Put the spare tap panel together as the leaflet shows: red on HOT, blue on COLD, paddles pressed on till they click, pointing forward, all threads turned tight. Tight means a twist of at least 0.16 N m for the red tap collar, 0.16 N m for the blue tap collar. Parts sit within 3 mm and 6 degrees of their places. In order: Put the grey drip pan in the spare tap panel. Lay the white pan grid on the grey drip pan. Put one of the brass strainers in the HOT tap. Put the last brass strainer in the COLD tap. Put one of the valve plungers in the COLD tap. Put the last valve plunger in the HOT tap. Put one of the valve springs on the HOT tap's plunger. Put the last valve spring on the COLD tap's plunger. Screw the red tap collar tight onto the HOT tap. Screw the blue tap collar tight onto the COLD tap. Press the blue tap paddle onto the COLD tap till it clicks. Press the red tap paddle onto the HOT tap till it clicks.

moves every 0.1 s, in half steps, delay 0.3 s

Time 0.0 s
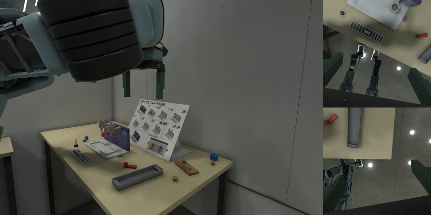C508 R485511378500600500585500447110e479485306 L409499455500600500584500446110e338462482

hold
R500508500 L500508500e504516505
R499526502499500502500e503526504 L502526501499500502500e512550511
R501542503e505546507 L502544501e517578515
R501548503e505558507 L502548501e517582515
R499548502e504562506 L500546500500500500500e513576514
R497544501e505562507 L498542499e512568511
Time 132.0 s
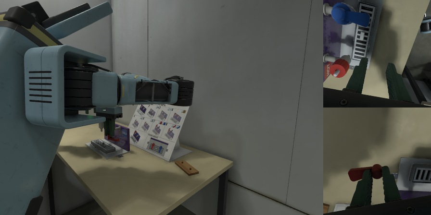C508 R440554434501600500422500562018e510504414 L401540473502600501427502432032e322496489

R428452580500584500500 L404514489
R439458592502586501500e427458541 L430510491
R453466604502584501500e434462532 L460508495
R468474611502580501500 L485504499
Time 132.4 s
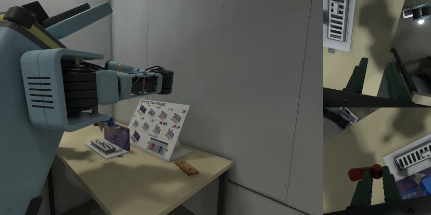C508 R421540447501600499469501595018e492495430 L375544470502600501427502432032e297500483

R480484618502576501500
R492492622503572499500
R502502618503564499500
R509512606503554499500
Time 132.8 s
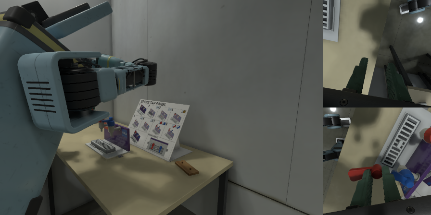C508 R412533467500600499524501597018e480489435 L368545469501600501427502432032e291500481

R513520581503538499500
R513526549503522499500e479506505
R510522525502510501500
hold
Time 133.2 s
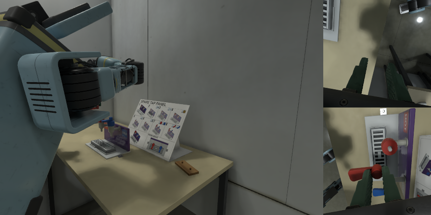C508 R412534494500600499570501572018e464490441 L368545469501600500427501432032e291500481

hold
R502502501 L500500500498500499500
hold
hold
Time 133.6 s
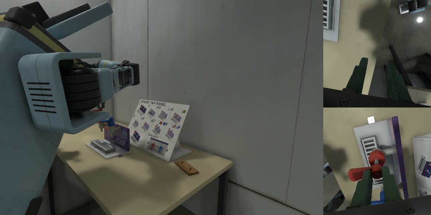C508 R414537498500600500574500567018e463490441 L368545469501600501427501432032e292501481

hold
R499512497
R498524495501498498500
R500526496
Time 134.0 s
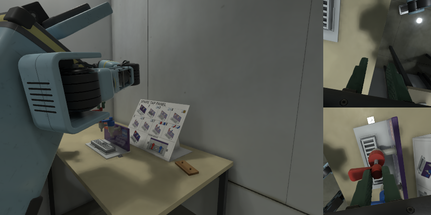C508 R414537499500600500574500567018e463490441 L368545469502600500427501432032e291501481

R501520498500500500500
R500518500
R500518500
hold
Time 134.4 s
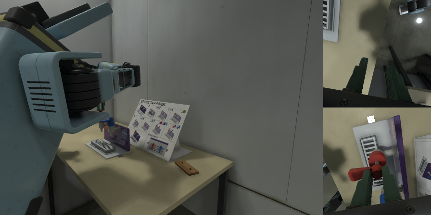C508 R414541498501600500574499568018e464493441 L368545469502600500427501432032e291501481

hold
hold
R498508499
R500518500
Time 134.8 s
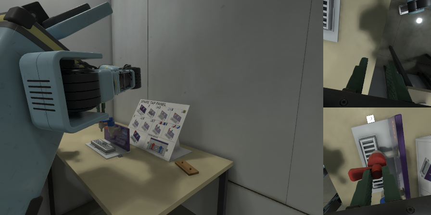C508 R414545498501600500574499567018e464494441 L368545469502600500427501432032e291501481

R500522500
R500520500
R498524499
R498530499499500502500
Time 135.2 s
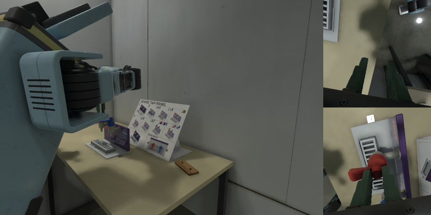C508 R414547498501600500574499567018e464496441 L368545469502600500427501432032e291501481

R498530499
hold
hold
hold
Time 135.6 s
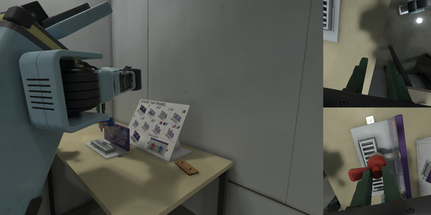C508 R414547498500600502574499567018e465496441 L368545469502600500427501432032e291501481

R499518497
R499508497
R499502497
R498498499
R498496499
hold
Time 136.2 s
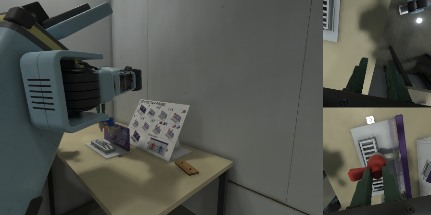C508 R414547498500600501574499567018e465496441 L368545469502600500427501432032e291501481

hold
R499496497500500500514
hold
hold
hold
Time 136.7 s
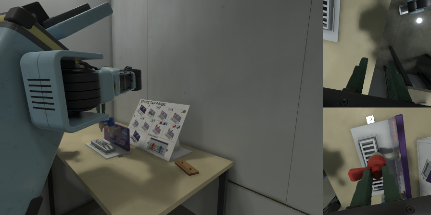C508 R414547498500600501574499567027e465496441 L368545469502600500427501432032e291501481

R502490501
R502466501
R516450499e507468495
R540448496e528468490
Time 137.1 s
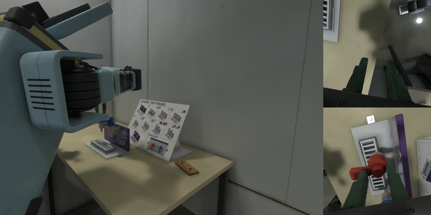C508 R414546498500600501574499567032e465496441 L368545469502600500427501432032e291501481

R566456494e548476484
R587466493498500499500e562482476
R584474494
R565484495
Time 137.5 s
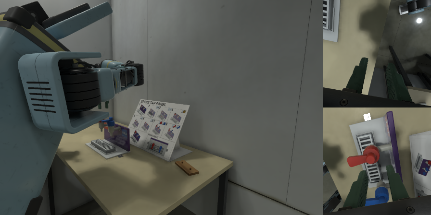C508 R420536497500600501574499567032e467491440 L368545469502600500427501432032e291501481

R539494498
R516498499
hold
hold
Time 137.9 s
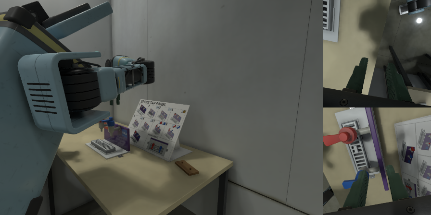C508 R437531496500600500574500567032e480488435 L368545469502600500427501432032e291501481

hold
hold
hold
hold
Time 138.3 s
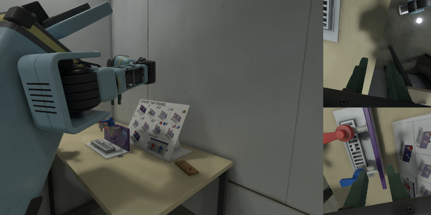C508 R437531496501600500574500567032e481488435 L368545469502600500427501432032e291501481

hold
hold
hold
hold
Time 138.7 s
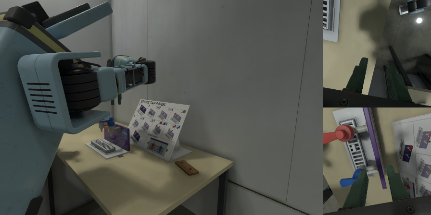C508 R437531496501600500574500567032e481488435 L368545469502600500427501432032e291501481

done
